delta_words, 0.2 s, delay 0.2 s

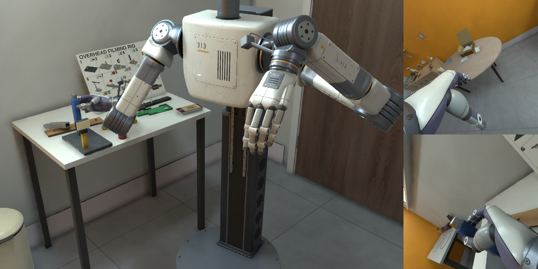R -524 689 1661, -74 2 -67, -67 0 74, 24, tips 16 27 124, 24 66 125, 7 66 125, -10 43 56, -22 41 51. L 125 407 816, 0 100 0, 54 0 84, 96, tips 15 12 123, 21 -106 124, 4 -106 125, -13 -107 122, -28 -104 102. Base. Camera 841, 0 45 90, 100 0 0

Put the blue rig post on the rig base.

R down 12 ccw 1 close 15t504530488i498485495m498485494r500500500l500500501 L right 0 B500500500
